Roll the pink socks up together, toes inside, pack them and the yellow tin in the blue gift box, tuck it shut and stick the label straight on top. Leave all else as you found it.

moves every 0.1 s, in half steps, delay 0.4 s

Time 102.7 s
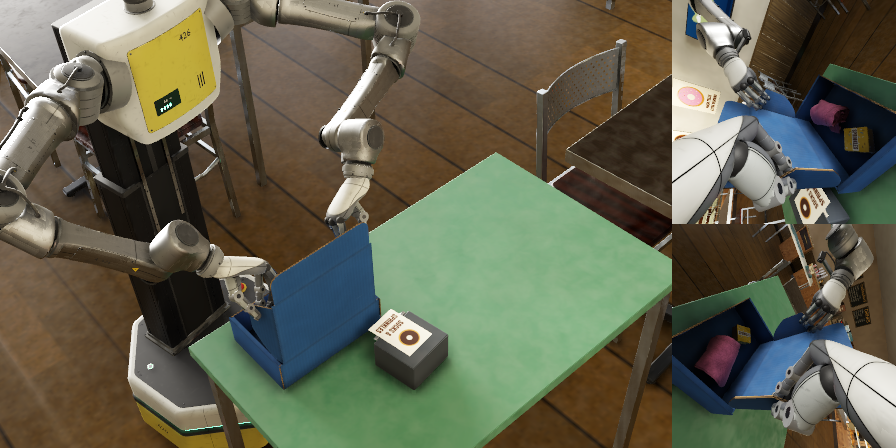C544 R442832535529587460581500559000t516534633i524546632m506551634r489569630e336740522 L490831574533586462574500567000t516466633i523454633m507451633r488432630e517772692

R489508524485502489500t503531487 L483512518485498489500t503467486m502505497r501502500
R483512527483500485500t502531488i495484491r500497499 L480516524481500484500t503467486
R478518532478498481500t502530487 L476520528478500481500t503467486i495515491r500502500
R475522535474498479500t502530487r500498500 L473526534474500479500t503468487r500502500
R473528538471500477500t502530488 L472530536471500477500t503468487r500502500
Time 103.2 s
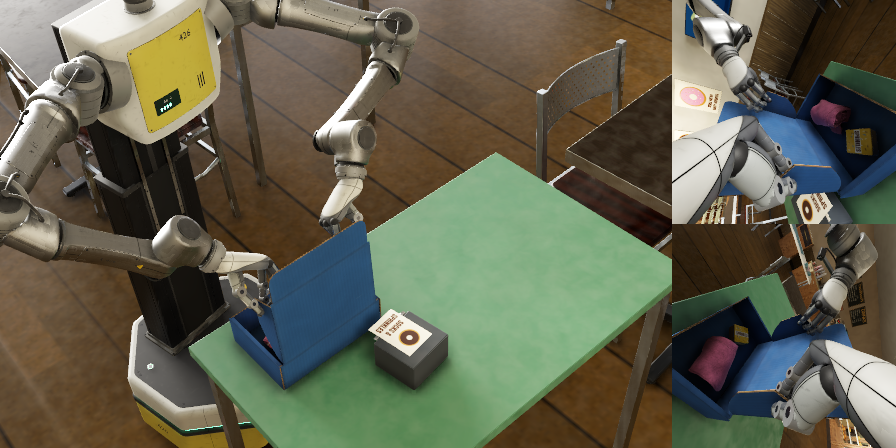C544 R443833539533583454582500557000t516534633i523547633m505548633r489566630e336746521 L487832575538583459573501568000t516467633i523454633m504453633r488433630e515779694

R473534538470500475500t502530488 L472536536470500475500t503468486r500502500
R476538537468498474500t502530488r500498500 L471540533468500474500t503467487r500502500
R477540535468498474500t502530488m501494496 L475542530468500474500t503467487r500502499
R478544532468500474500t502530488r500498499 L476546528468500474500t503468486r500502499
R479546530470500475500t501530488r500498499 L478548527469500472500t503468486r500502500
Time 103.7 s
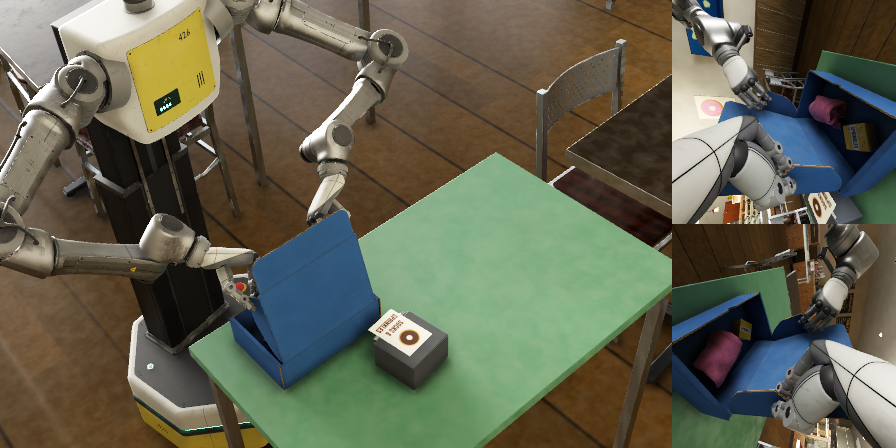C544 R437837546546564438582498558000t516534633i523546633m505548633r489564630e328763523 L481837582551564442573503568000t516467633i524454633m506452633r489437630e505804708

R480548528467498476500t501530488m498496498 L479548526467500471500t503468486i495516491r500501500
R483548527467498476500t501530488 L481548522467500471500t503468487
R484548524469500477500t501530488m498495497 L482550520470500475500t503468487r500501500
R486546520473500478500t501530488 L485550517474500476500t503468487i495517490
R490540517477500483500t501530488m500494496 L489542515479498479500t503468487
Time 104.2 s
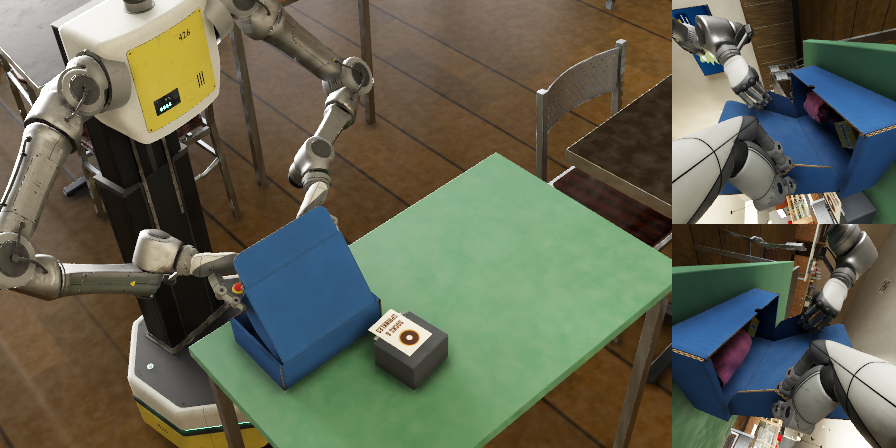C544 R431847552557533425581495559000t516534633i523546633m507548633r489561629e326784528 L475846589562533429574506567000t516466633i524453633m506452634r489439630e478831725

R494532513483500485500t501530488 L492536512484498483500t503468487r500501500e343534472
R498518508t501530488m501493496 L497522507489498490500t503468487r500501500e405516475
R501506507495500497500t501530488 Lt504468487e459506488
R502500505t501530488 Lt504468487r500501500
Rt501530488m498496497 Lt504468487r500501500
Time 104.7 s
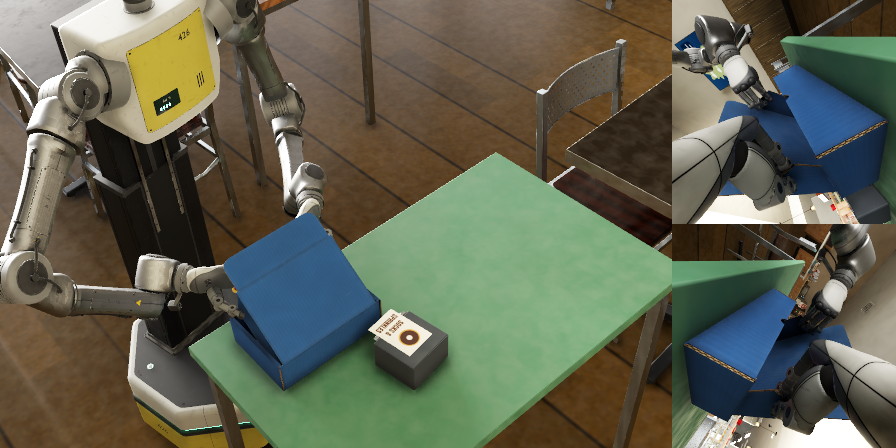C544 R428856556560506420580494560000t516534633i523546633m504548633r489560629e328800535 L472856592565506424575506565000t516466633i523453633m506452634r489440630e433849728

Rt501530488 Lt504468487
Rt501530488m499495497 Lt504468487r500501500
Rt500516495i497492496m501497498 Lt502483495i497509496m500503499
Rt500499500i500499500m501499500 Lt500499500i500499500m500500501r500499500
Ri500501500m500501500r500501500 Lt500501500m500499500
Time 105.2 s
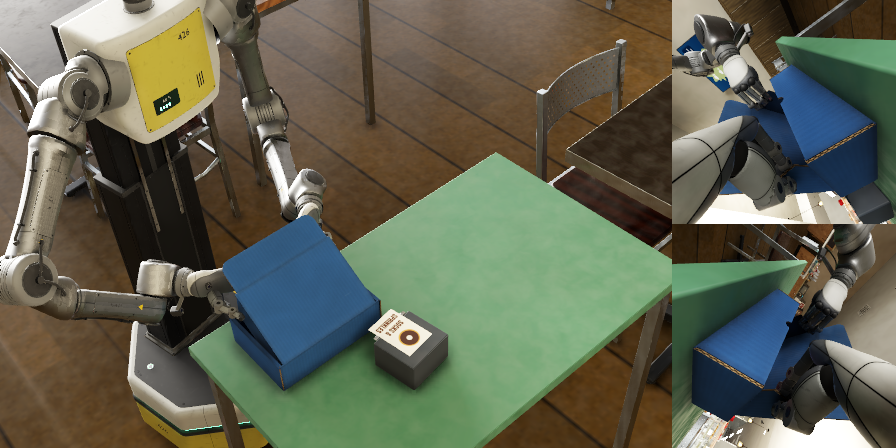C544 R428857556560503420580494560000t516534633i524547633m505548633r489561629e328802536 L472857592566503425575507566000t516466633i523453633m506452634r489442630e428849726

Li499497501r500498500
Rt500501499i500502501m500502500r500502500 Lt500499499i500499500m500498499r500498500
Ri500502501m500502500r500502500 Lt500499499i500498500m500498500r500498500
Rt500498499i500505501m500505500r500505500 Lt500502499i500495500m500494500r500495500
Rt499496500i500507500m501513502r500510501 Lt499504500i501485503m500487501r500490501
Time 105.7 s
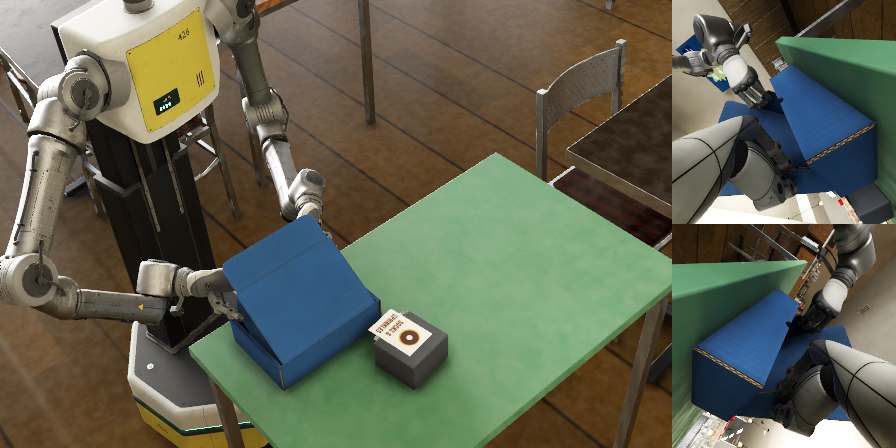C544 R428857556560503420580494560002t515530634i524547633m507548633r489561629e328802536 L472857592566503425575507566002t515470634i524452633m506451634r489441630e428849726

Rt499493500i502520502m500518502r500512502 Lt499507500i502477503m500481502r500489501
Rt498490501i501522502m500520502r500513502 Lt498510500i500484501m500487500r500488501
Rt499493501i500516501r500509501 Lt499506501i500487500m500487501
Rt500499501i500510500 Lt500501501
Rt500503500r500501500 Lt500497501r500500501
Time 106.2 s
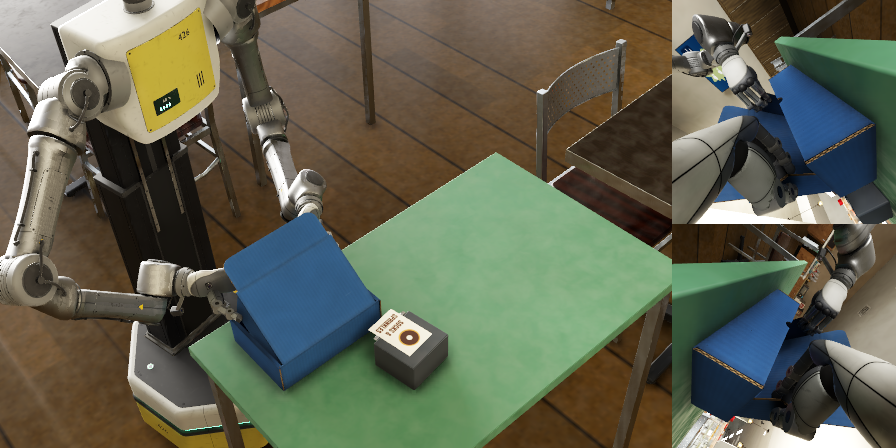C544 R428857556560503420580494560017t514525633i524555634m507561634r489571630e328802536 L472857592566504425575506566020t514475633i525438635m506438635r489431631e428849726

Rt501504500r500498500 Lt501496500r500501500
Rt501503500 Lt501497500r500501500
Rt500503500r500497500 Lt501497500
Rt501503500r500497500 Lt500497500
Rt501503500 Lt501497500
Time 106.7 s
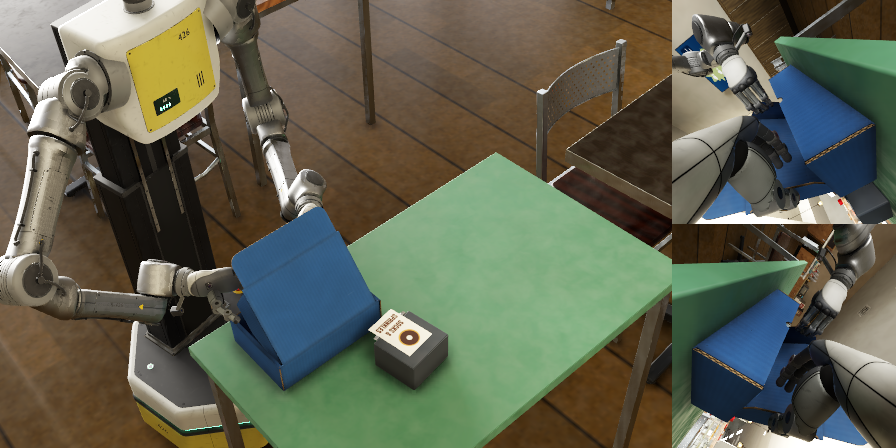C544 R428857556560503420580494560036t514521634i525574635m507574635r489579631e328802536 L472857592566504425575506566036t514478634i525426635m506426636r489425631e428849726

R486498516t500497500i500505500m499506500r500504500 L488498516t500501500i500497500m500497500r500497500
R461496535t499493500i500509500m499509500r500508500e484502506 L465496541
R442494543503500499500t498490500i500511500m500512500r500511500e472500507 L450492558
R437492535506504496500t498489500i500511500m500511500r500511500e467500509 L445486560
R445490500518514491500t498489500i500511500m500511500r500511500 L455480545504506491500
R456484453536528484500t498489500i500511500m500511500r500511500 L468470525514516476500
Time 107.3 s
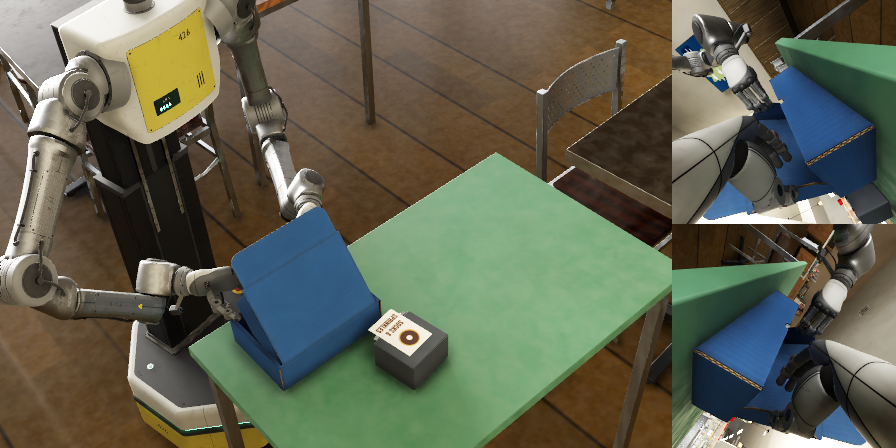C544 R425857559560504420580494560041t514522634i525579635m506579635r489580631e327802536 L469857595566504425575506566036t514476634i525423635m506423636r489423631e425849730

R464480417550538479500t498489499i500511500m500511500r500511500 L481462507520524463500
R468476403554542475500t498489499i500511500m500511500r500511500 L487454499521526459500
R474474401554542475500t498488499i500511500m500511500r500511500e470462493 L489450495522526457500
R482474403554542475500t498489499m500511500r500511500e478462490 L491448496524528458500
R505468405554542484500t499492500i499508500m500509500r500509500e492458483 L491448496524528458500
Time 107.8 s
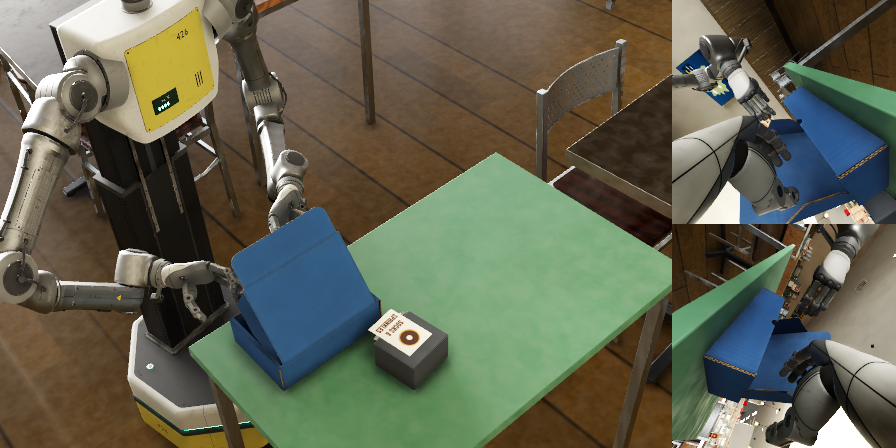C544 R410854551545521413588470538078t511503634i525598636m507598635r489599631e316799538 L458850604557500418581486557037t514476634i525423635m506423636r489422631e439843744

R534460410556540502500i500506499e510448474 L491450496524526458500
R562452416559534517500e535440463 L489448495526526459500
R585448423562532523500e561438456 L490448493526526459500
R599448427561530525500e583442455 L494450490526526459500
R605446428563528525500e600436457 L496450485525526461500
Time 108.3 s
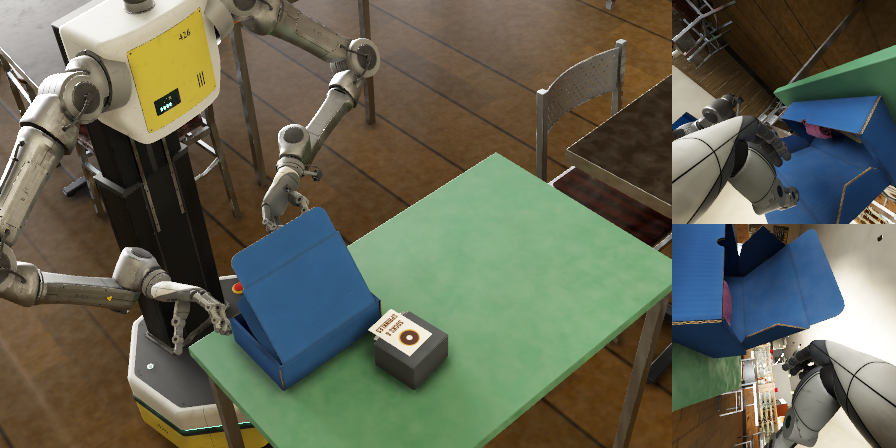C544 R410849529520555419588453490104t509490633i525611635m507612635r489613632e312788534 L455838602540500408580450535037t514476634i525423635m506423636r489422631e498811728

R602452438563528525500e613440462 L500454482523524465500
R602460453562530523500e626450471 L500458480520520467500
R595472481562530518500 L505462480518518471500
R588484506561532511500 L506462478518518471500
R578500526558534508500 L508462479518518471500
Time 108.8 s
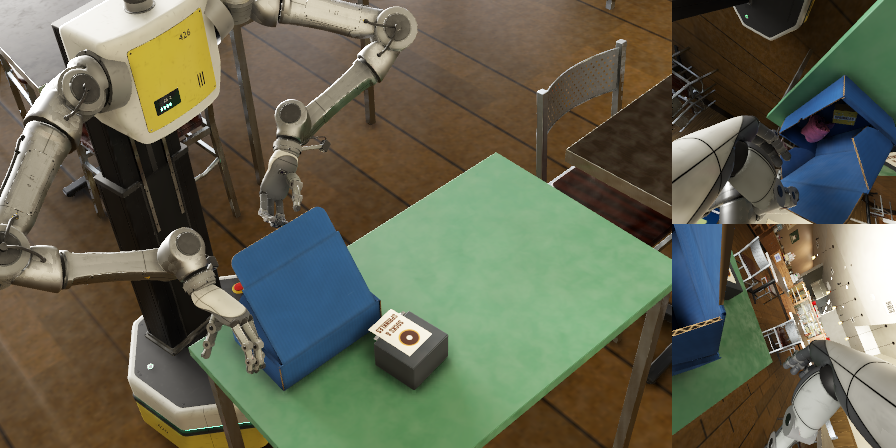C544 R434839509483592465584495446104t509490633i525613635m506612635r489613632e333772524 L453826598518510402559419503038t514476634i525423635m506423636r489422631e517775702

R572514540558536508500 L508464477518518471500
R569522550558536508500 L509464476518518471500
R570526557558536508500 L509464476518518471500
R569526559557538507500 L507470481513514477500
R567528560556538509500 L502484490508506488500
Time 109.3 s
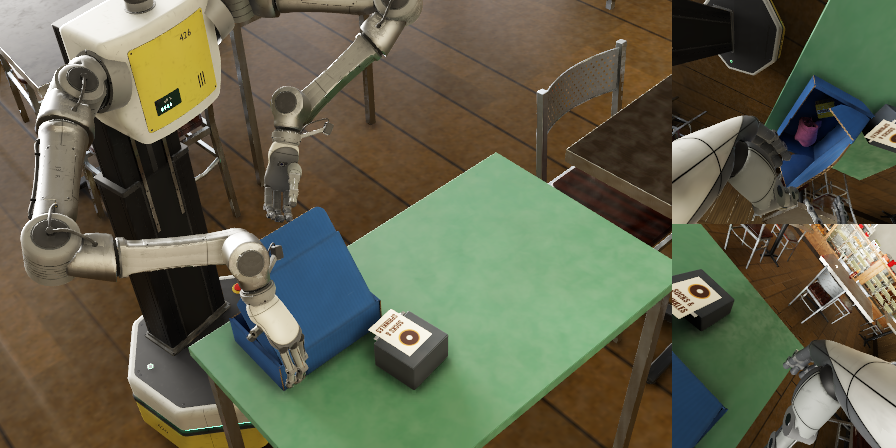C544 R452839514471594518566533433104t509490633i525613635m506612635r489613632e361769522 L454818593508520402538409485038t514476634i525423635m506423636r489422631e517743683

R567530560556536509500
R566532562558536508500
R566534562558536508500
R564534561556536509500
R549526550543530507500 L498498504
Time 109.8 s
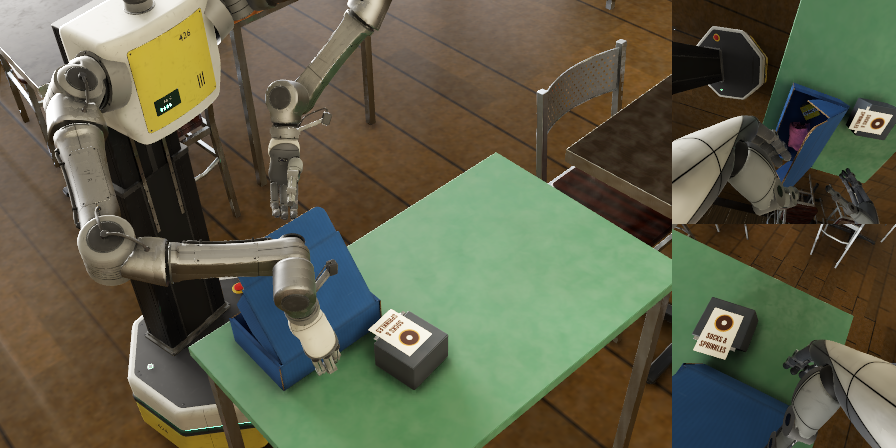C544 R470846530479568570541571443104t509490633i525613635m506612635r489613632e383779530 L455813589502528404521406473038t514476634i525423635m506423636r489422631e510723674

R523512526521516503500
R503500508
hold
hold
hold
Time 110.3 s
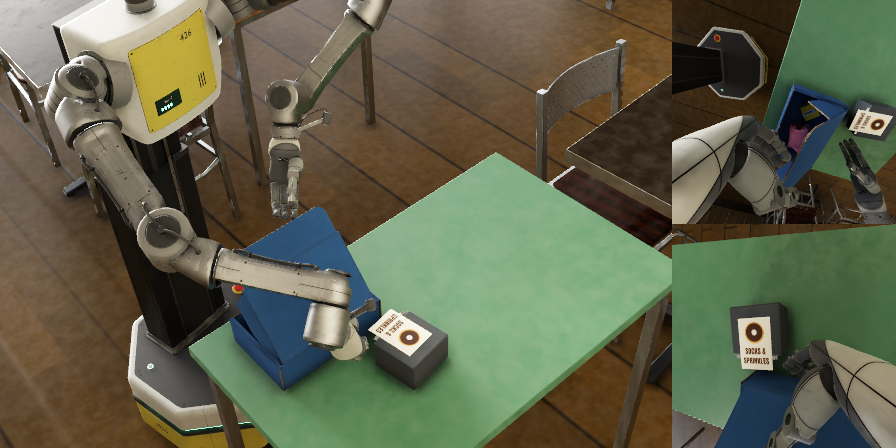C544 R485852543498532595524592470104t509490633i525613635m506612635r489613632e402787543 L456813589502528404521406473038t514476634i525423635m506423636r489422631e510723673

R496496503
R494494504
hold
hold
hold
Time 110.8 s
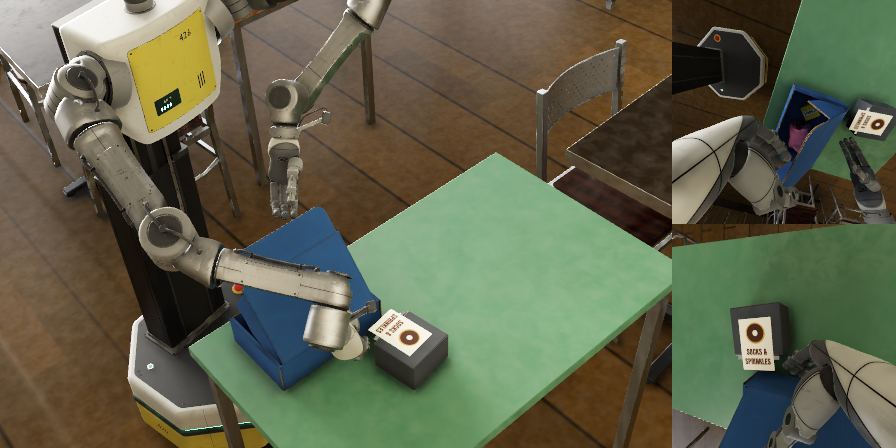C544 R485852543498532595524592469104t509490633i525613635m506612635r489613632e402787543 L456813589502528404521406473038t514476634i525423635m506423636r489422631e510723674

hold
R490506517 L496510489t500497500i500502500m500502500r500502500
R482514529500498500500 L493520477t501494500i500505500m500505500r500505500
R478520534e477516492 L490526469500498500500m500505500
R481516531501498498500 L490524469t501495500i500505500m500505500r500505500
R483510523 L489526471502498501500t500498500i500502500m500502500r500505500
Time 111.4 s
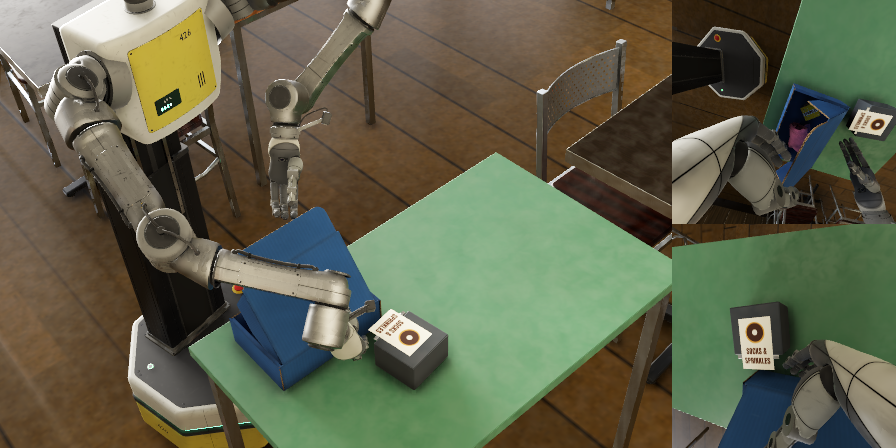C544 R484852544498533595524592469104t509490633i525613635m506612635r489613632e400787542 L456814589502528404521406473037t514476634i525423635m506423636r489422631e510724673

R489504515 L491524472t501492498i500505499m500503499
R492500512 L491524472t500499500i500501500m500502500r500501500
R493502510 L492524474t500497500i500504500m500504500r500502500
R495500506 L494514484t500499501i500503500m500504500r500505500
L497504496t500497500i500505500m500505500r500505500
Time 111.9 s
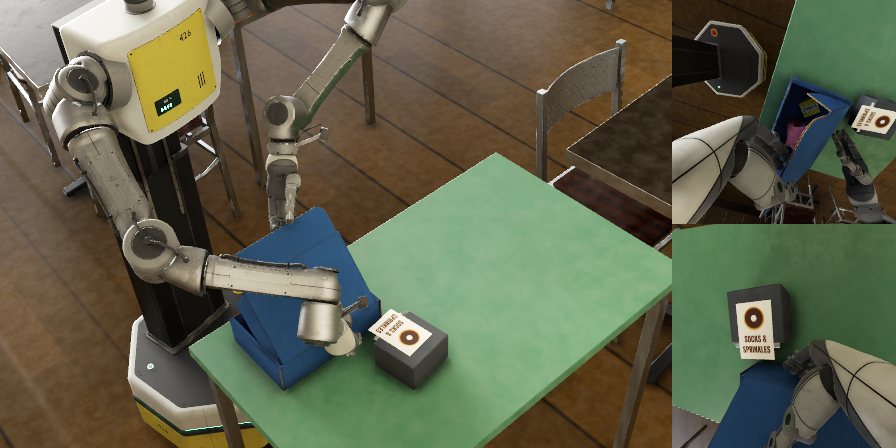C544 R480855550497532595525592469104t509490633i525613635m506612635r489613632e393791539 L454820581503529404522406473025t515470634i525429635m506429636r489430631e508730664

Lt501496500i500505500m500505500r500505500
Lt501496500m500505500r500505500
Li500505500m500505500r500505500
L499498502t500501500i500501500m500505500r500505500
Lm500505500r500505500
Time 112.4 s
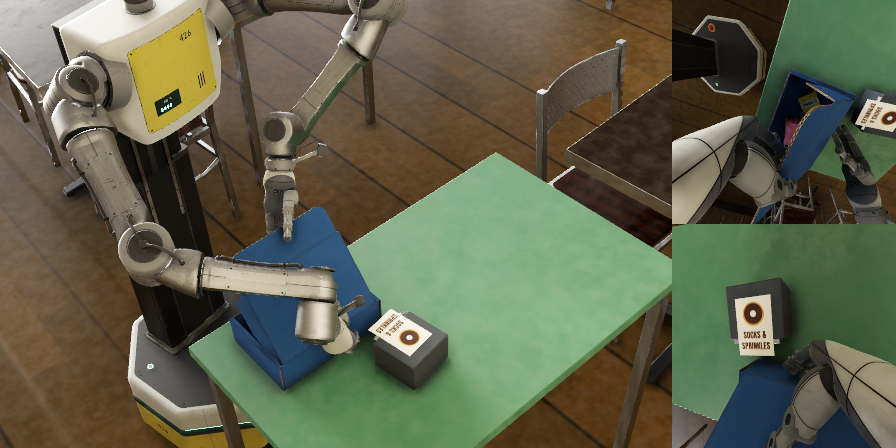C544 R479856551497532595525592469104t509490633i525613635m506612635r489613632e391791539 L453824576503529404522406472014t516465634i525434635m506435635r489435631e507733660

Lm500505500r500505500
Lt501486496i499509497m500502498
Lt503473490i498515494m500505496
Lt504465484i497520491m500508494
Lt503472487i496520491m500509495
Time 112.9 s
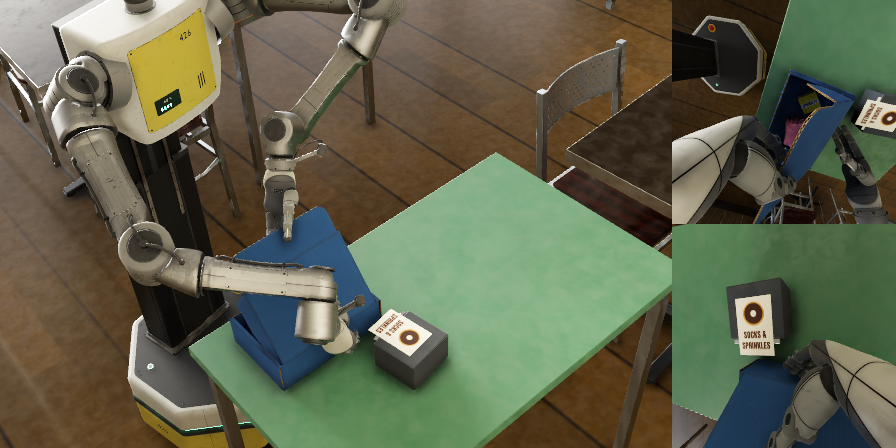C544 R480856551497532595525592469104t509490633i525613635m506612635r489613632e391791539 L453824576503529404522406472008t516464634i525437636m506442636r489442631e507733660

Lt502473487i496520491m499510494
Lt502474487m499511494
Lt502474488
L498500504496498498500t502473487m500509495
L496510509482498487500t502473487i495518492
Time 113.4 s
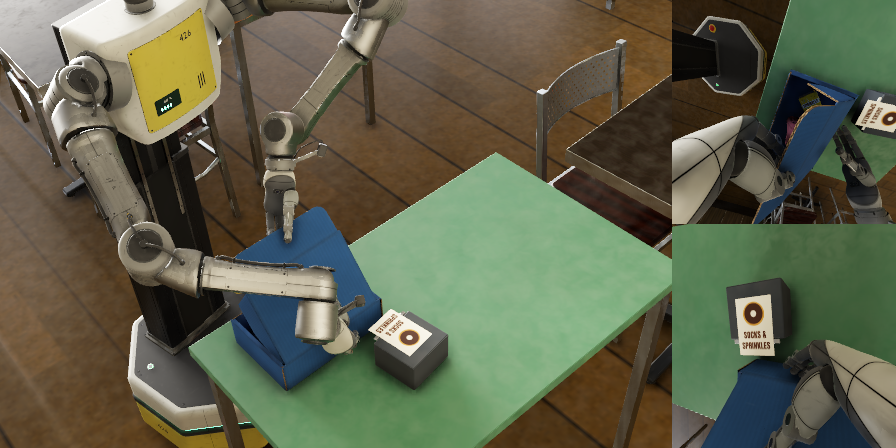C544 R480856551497532595525592469104t509490633i525613635m506612635r489613632e391791539 L453824576503530405522407472000t518456632i523440635m507442635r489445631e506733660

Rr499500500 L491522515468500474500t502473487
L487528518459500465500t502473487
L488528516457500464500t502473487
Rr499499500 L493524510461500470500t502473487
L499518502467500476500t502473487
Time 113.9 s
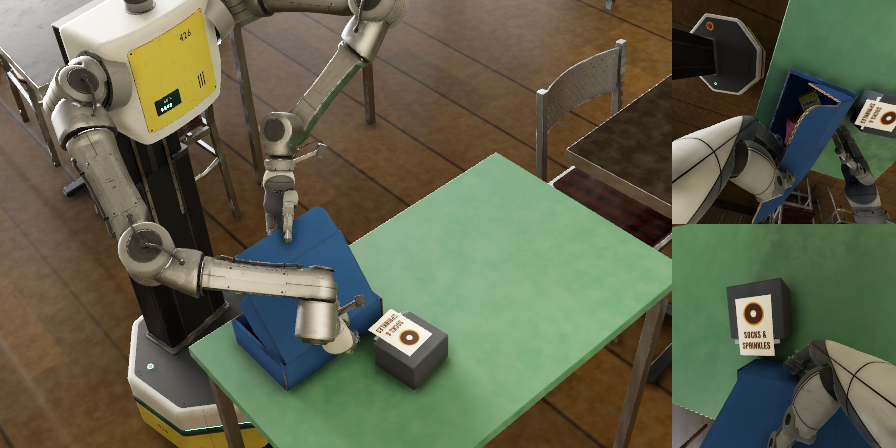C544 R479856551497532595525592469104t509490633i525613635m506612635r489614631e391791539 L452826577505523403518404479000t517457633i524440635m507443634r489445631e508742661

L504516497469498477500t501473488
L507514494467498476500t501473487
Rr499497501 L509516491463500471500t501473487e479570492
L510518487458500467500t501473487m499509496e479582503
Rr498496501 L514518484454500465500t501473487e478592514
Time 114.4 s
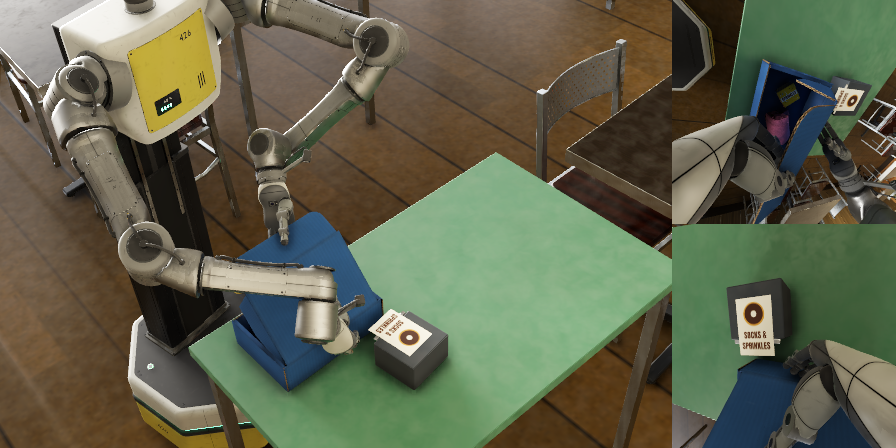C544 R480856551497533595525592469104t509490633i525613635m506612635r489615631e391791539 L451830578506489401490401511000t517457633i523440635m507443634r489445631e506765659

L517516482456500466500t501473487e476582513
Rr498495502 L517512482459500470500t501472487e476570509
L515510483464500472500t501472487e477562511
Rr498495502 L514512484466500473500t500472487
Rr498495501 L513512486468500474500t500472487
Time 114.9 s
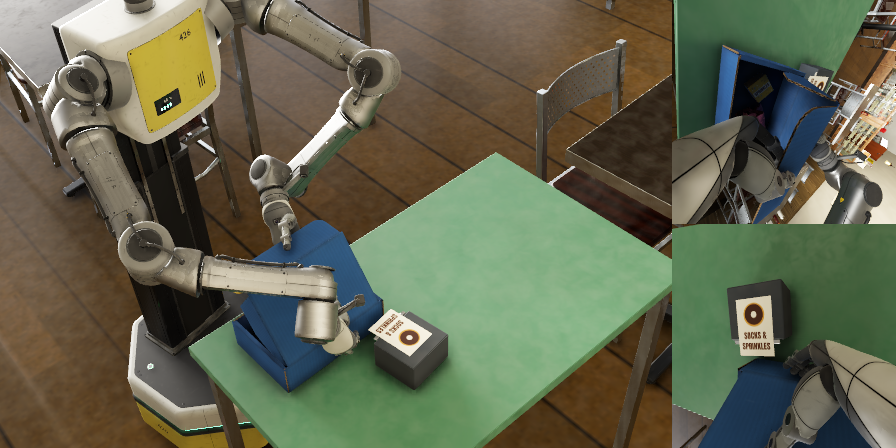C544 R480856551497533594526592469104t509490633i525613635m506612635r489615630e391791539 L453833575500458409467414540000t517458633i523441634m506444634r489445631e501784660

L508508493479500483500t500472487
Lt500472487
L499500502498500499500t500472487
Lt499472487
Lt499479491i499512495m500506497
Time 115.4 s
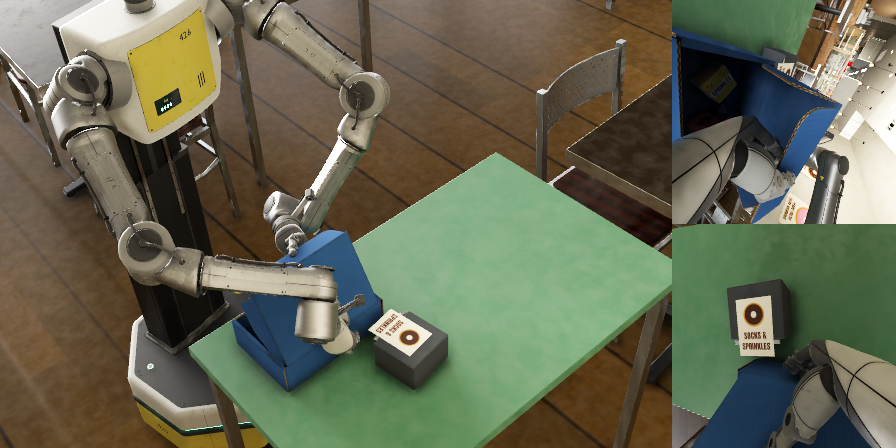C544 R480856551497533594526592469104t509490633i525613635m506612635r488614631e391791539 L456835572487435425450439562000t517457633i523442634m506444634r489445631e495796660

R497498507498500499500r499495502 L501498503508500506500t499493497i500504498m500502499
R493498510493500497500 L500498504517500515500t500501500i500499500m500499500
R493498510494500495500 L499500506526500521500r500499500
R493496510495500496500 L496504509529500523500
R494498508497500496500r500495501 L493508510531500523500i500499500m500499500e522472510
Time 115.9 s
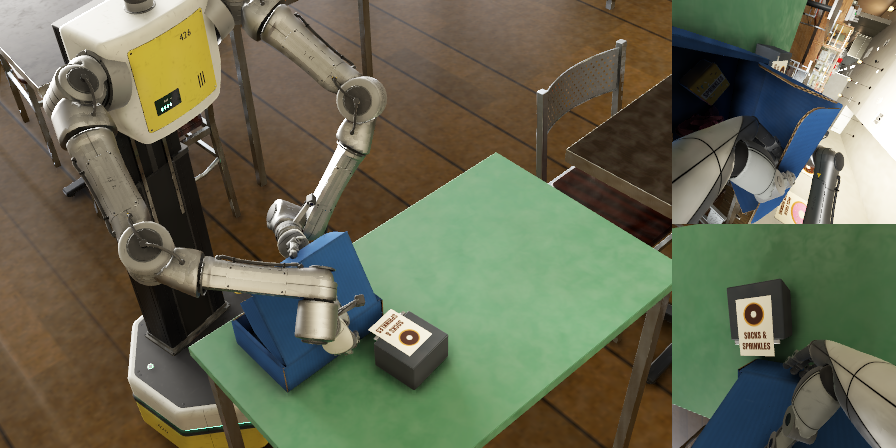C544 R480856551497534594526591468104t509490633i525613635m506612635r488613631e391791539 L457835572488436424451437560000t517459633i523442634m506444634r489445631e495796661

R496500509495502496500 L492510512530500525500t501497498i500498500m500498500r500497500e521470508
R496500509494502495500 L491512514530500525500t500499498i500494500m500493500r500493500e519470507
R493498510494500495500 L491512514530500525500t501496499i501496501m500495501r500495500
R493498510492500494500 L491516515530500525500t500498499i501494501m500492501r500492500
R495498511492500494500 L487518518532500526500i501495501r500492500
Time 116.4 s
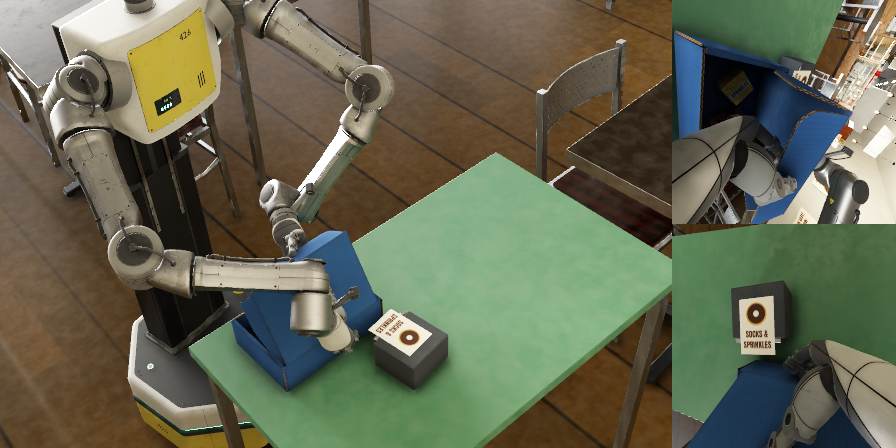C544 R479856552499539592531588463104t509490633i525613635m506612635r488613632e386792536 L456837573500456410466415541009t516466634i523440634m506442634r489443631e501790664

R492500512490500493500r500496501 L487520518532502526500t500500499i501492501m500492501r500490500
R492500512491502491500 L487518518531502523500t501495499i501496501m500497501r500496500
R492500512491502491500r500497500 L489518519531500523500t500498499i501495500m500495500r500495500
R493500510491500491500 L487518518532500526500t501495499i501498500m500498500r500498500
R495500511490500493500r499497500 L487518518532500526500t500498499i500495500m500495500r500495500
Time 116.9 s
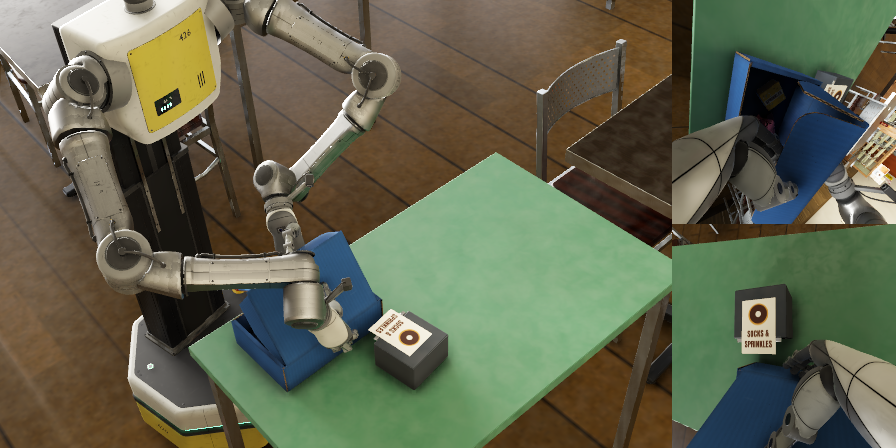C544 R478857553501546589535583456104t509490633i525613635m506612635r489613632e380792534 L453842576506480402485403519024t515472634i524431635m506432635r489432631e505783666

R495500511490500493500r499497501 L487518518532500526500t500501499i500492500m500493500r500493500
R492502512489500490500 L488518516533500524500t500502499i500493500m500493500r500493500
R490502511487500490500r499497501 L487518518533500524500i500496500m500495500e504448482
R490502511487502490500r499498501 L487518518532500526500
R492502512489502490500e482502496 L489520515532500526500t501496499
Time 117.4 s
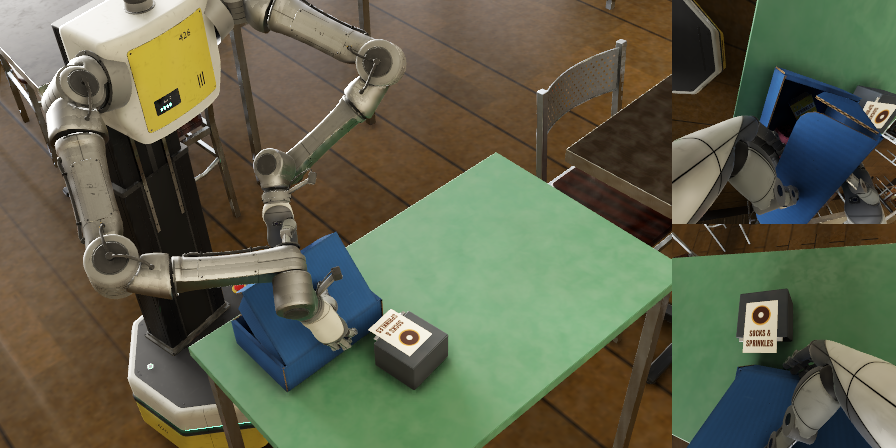C544 R476857555505555583542574448104t509490633i525613635m506612635r489613631e374793533 L450849581506511401509401490040t514479634i525422636m506424635r489423631e508775666

R492504512489500490500 L493522510529500523500t501495499
R495504511491500491500 L498524504526500519500t501493499
R493504510491500491500 L502530501521498517500
R493504510492500494500 L502534501516498512500t501493500
R492506512492500494500r499494502 L502536501510500507500t501494500
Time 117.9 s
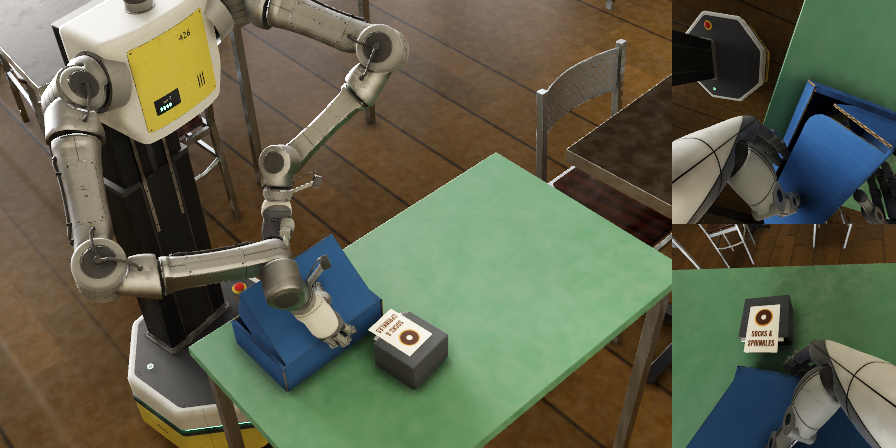C544 R475858556511563577549564440104t509490633i525613635m506612635r489614631e368794531 L446854585501536407528410466046t513482633i525420636m506420635r489420631e508765663

R492506512492502494500 L502534501
R492506512493502492500r498493502 L504532502504500502500t500498501
R492506512494502493500r498492502 L503528504505498503500t500500501
R492506512494500495500r498491502 L501522503505498503500t500502501
R492508512492500494500 L499518502505498504500t499503501
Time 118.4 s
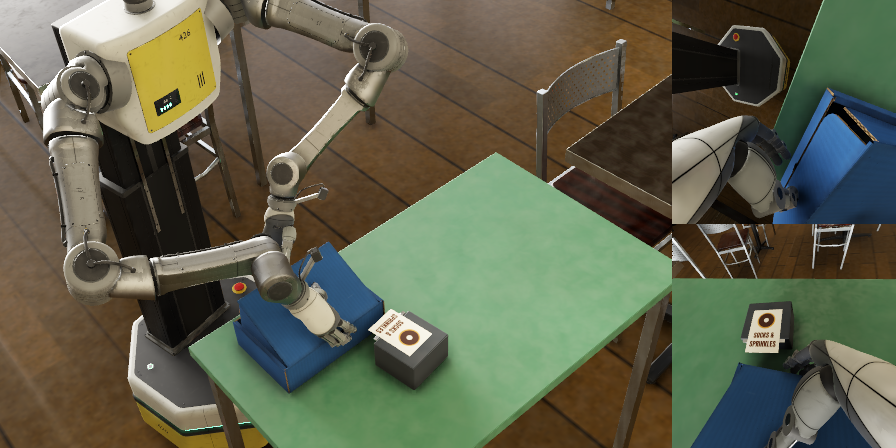C544 R474859557515569571553555435104t509490633i525613635m507613635r489616631e364796532 L446862586498544410534416458038t515475633i525420636m506420635r489420631e507765660

R492506512492500494500r498491502 L498514504t499504501
R491506514492502494500m499498500r498491502 L500510504502500501500t499505501
R491508514492502494500r498490503 L497506505
R494506513494500493500 L497504505t499504501
R495504511497500496500
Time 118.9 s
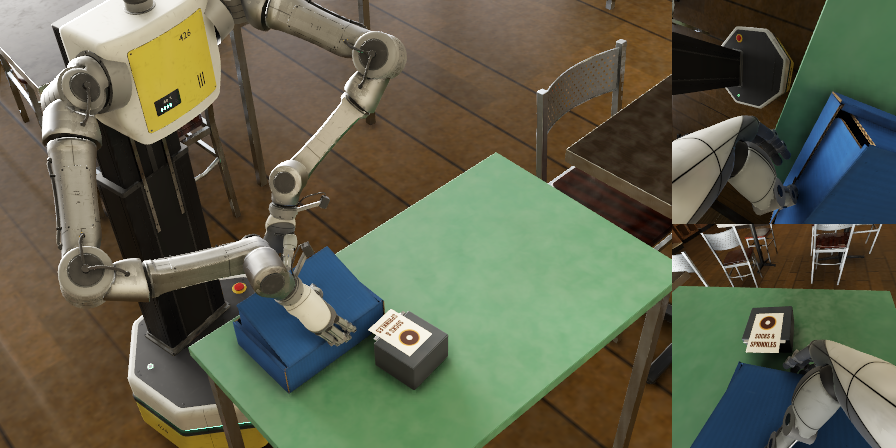C544 R474860558521574565557545431104t509490633i525613635m507613635r489615631e360799533 L445868587498546411537418456039t514476634i525420636m506420635r489420631e506769660

R497504507r499491502 Lt499504500
Rm501500500 Lt499505500
hold
Lt499506500
L503496499t499507500i500499500m500499500r500499500
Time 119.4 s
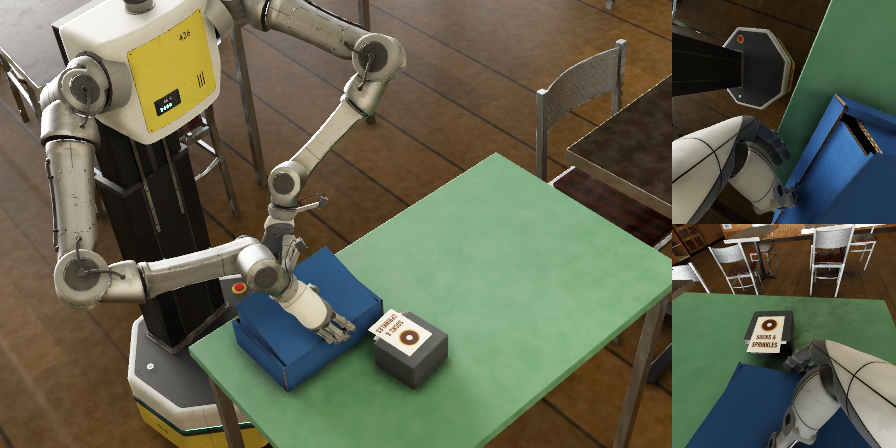C544 R473861559524576561558539429104t509489633i525613635m506612635r488613631e357802534 L444869588497547412536418456040t514477634i525420636m506420635r489420631e506770660

L501484503502496501500t499508500i500498500m500498500r500498500
Rt500502500 L497466505504494502500i500499500
Rr500491502 L497448507505494504500t498512500i500496500m500496500r500496500
Rt500503501 L497440505506498505500t499509500i500499500m500499500r500498500
Rt501504501r500493501 L504444495508500506500t498511500i500496500m500496500r500496500
L514456484508500506500t499509500i500496500m500496500r500495500
Rt500501500r500504499 L519480478507500508500t500499500r500496500
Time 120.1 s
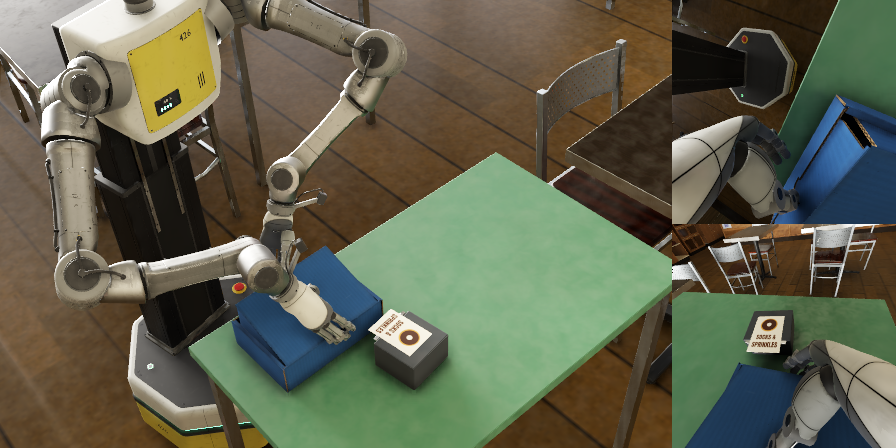C544 R473861559524575561558539429104t509488632i525613635m507612635r488612632e357802534 L444863589499549413539420455048t513482634i525418636m506418635r489418631e507764660

Rt501505501i500495501m500498500r500503499 L522502477506500505500t501495500
R502498501t501508501i500492501m500494500r500504499 L517524484505500504500m500499500
R503494499t502512501i500489500m500491500 L507538494
R507486494t502513501i500489500m500489500 L501544503500500500500
R511478492t502511500i500490500m500489500 L500548504i502490501
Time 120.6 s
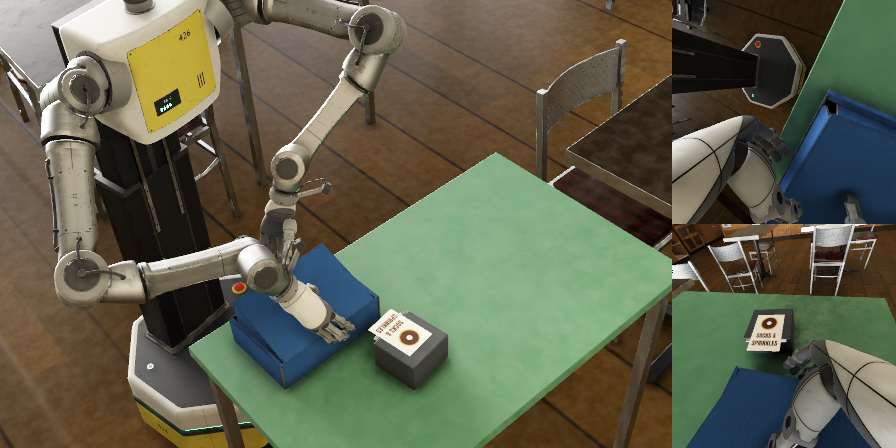C544 R473862559524575562558540429103t509491633i525610635m507611635r488609632e357802534 L447856584496555416543425450059t512488634i525413636m506413635r489412631e505750655

R512470488t501505500i500495500m500494500e514476489 L504550502i503481502
R510466487t501504500i500496500m500495500 L507552499t501496500i504472504
R510456489t501508500i500496500m500498500 L511552496t501494500i504461506
R508452493t501519499i499491500m500495500r501498500 L516552494t501493500i505455508
R507450494t500499500i499500500m500498500 L512544493t501492500i505460505
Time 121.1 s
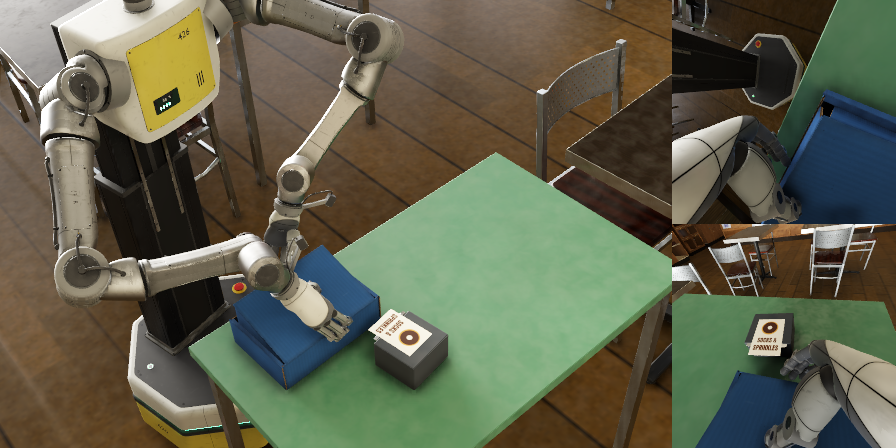C544 R474857558524575561558539429074t511506634i525595635m507597635r488610632e359799533 L446863585495555416544426449048t512490634i522439629m507412635r489412631e505757655

R502448501t499494500i500502500r500487501 L502514501i500502500
R495462506 Li499512501
R494482508r500489500
Ri500501500r500494499 Li499506500
Rr500497499
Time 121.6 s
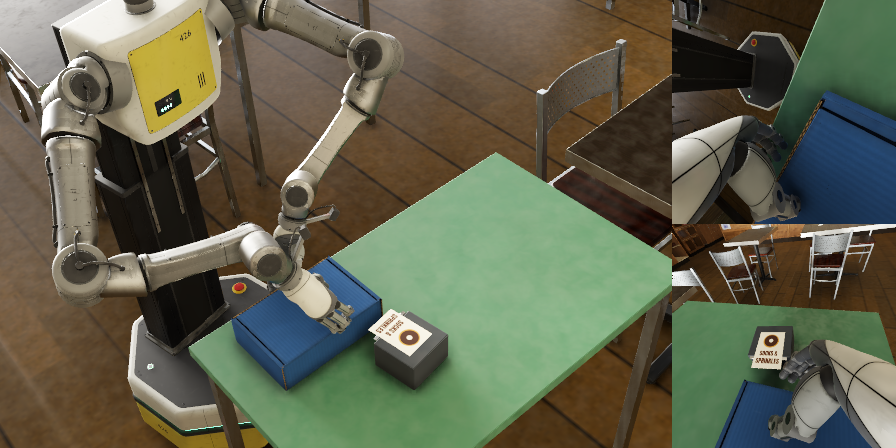C544 R476846555524575561558540429064t512512634i524592635m507593635r489606632e360793529 L448872584496555417544426449063t513485634i527400635m506412635r489412631e504765655

hold
Lt500499500
R500498504
R501498503
Lt500500501
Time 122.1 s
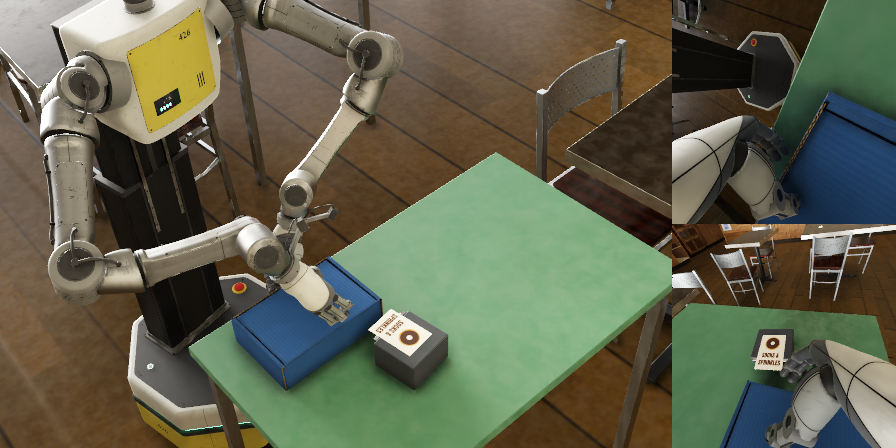C544 R476844556524575561558540429069t512508634i525594635m507593635r489594631e359792529 L448872584496555416544426449055t513484634i525412636m506412635r489412631e504765655

R501500503
Lt500501500
hold
R504512500 L498486504
R516540494 L496464505
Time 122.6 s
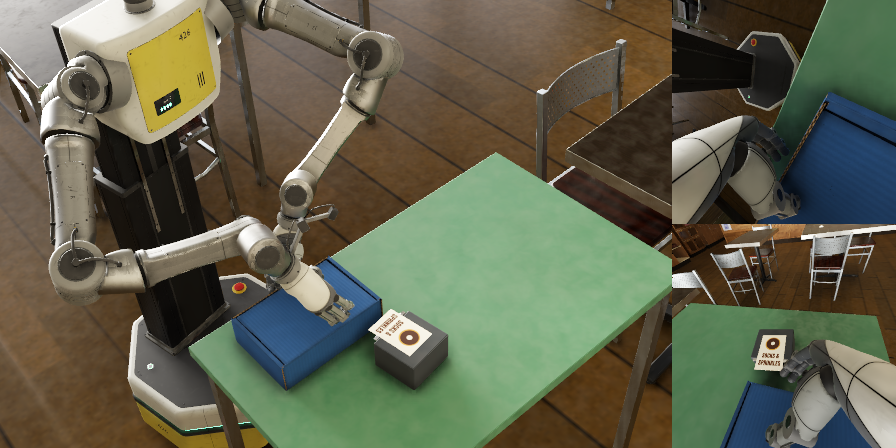C544 R476844556524575561558540429069t512508634i525594635m507593635r489594631e360792529 L448872584496555416544426449056t513485635i525412636m506412635r489412631e504765655

R519562493 L496438509i500503500m500504500r500503500
R514566498e520530518 L496418518t500496500i500502500m500501500r500504500
R505562503 L501410525t501487498i500507499m500504499r500506500
R499558506 L509412528t500498500i500502500m500502500r500502500
R491546514 L515428525501496498500t500498500i500504500m500506500r500504500
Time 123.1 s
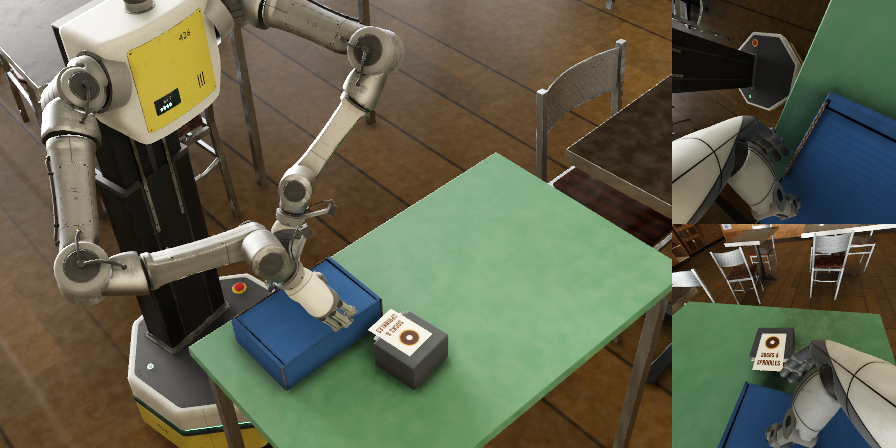C544 R479852555523575562558540429069t512508634i525594635m507593635r488594631e362796531 L447866585496555416544426449056t513485634i525413636m506413635r489412631e505759655

R483522521 L519448520504492497500t500499501i500504501m500508501r500505500
R478506527 L523466517505488494500i500505500m500505500
R476498526 L530474516505486494500t501496500i500505500m500505500r500505500e498464508
R478498527r500499500 L534478516506486492500t501496500i500506500m500504500r500504500e501468512
R481498526 L536480517505486494500t500498500i500502500m500501500e499466511
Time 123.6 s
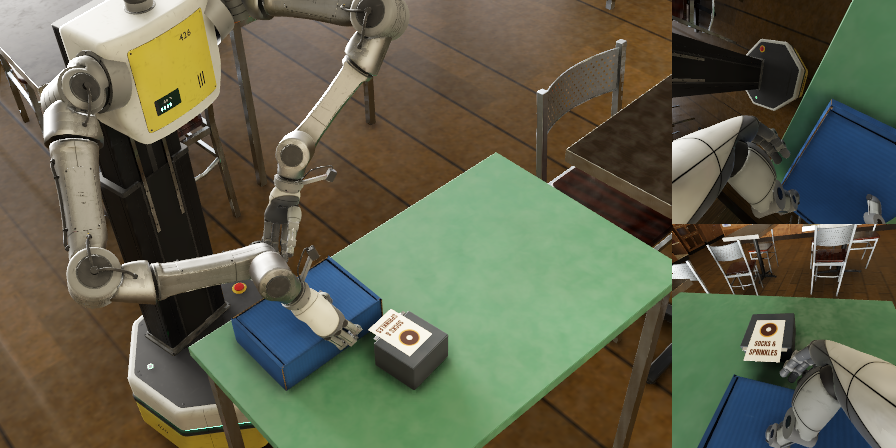C544 R478864557524575562558540429069t512508634i525594635m507593635r488594631e362802535 L450847591499556417544426450044t514479634i525419636m506420635r489419631e507740660

R482498525r500498500 L538480518505486494500t501486497i499508498m500504499r500502500e495462506
R483498523 L534480516505486494500t500499500i500501500m500501500e497460507
R486498516 L534480512506486492500t500498500i500502500m500501500e491466500
L533486505506486492500t499505501i501497501
R499490497t501504500i500496500m500497500r501500500 L537492491506486492500
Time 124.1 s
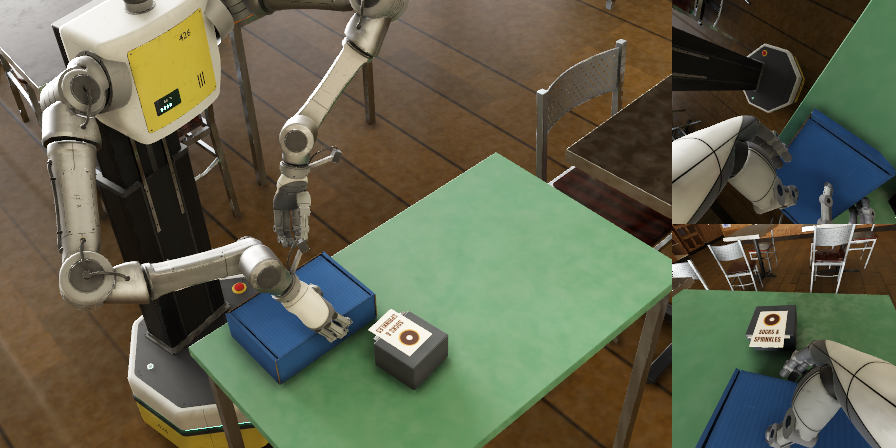C544 R472864563524575561558539429069t512508634i525594635m507593635r489595631e357805536 L460841595514560421546425452025t515469633i524428635m506426635r489425631e507730663

R501472487t501505500i500495500m500495500r500501500 L541498473505488494500i500499500
R500448480t501505500i500495500 L544504459505488494500
R493426481t501505500i500495500m500495500e498452472 L540510448505488494500
R484422483498496499500t501507500i500493500m500493500e489444468 L541512442503488493500
R474430481495488497500t501509500i500491500m500491500 L540512439503488493500e466502451
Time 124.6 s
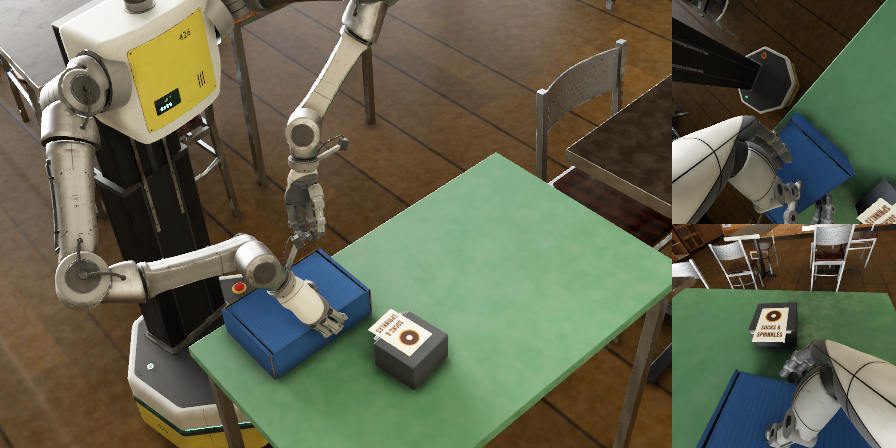C544 R471862563524575561558540429064t512511634i525591635m507591635r489594631e356804535 L470839593525562426547425453030t515472634i525426635m506426635r489426631e504723661

R466450478486476496500t502510500i500489500m500490500 L542510440503490493500e470514455
R463466476481464493500t501509500i500495500m500494500 L541512442504490495500e477524460
R456482475477458493500t500502500i500495500m500495500 L541514442504488495500e483534466
R454486472477456492500t500501500i500497500m500496500 L540514444503488493500e489546471
R450488470476454491500t500502500 L540512444503488493500e486546469
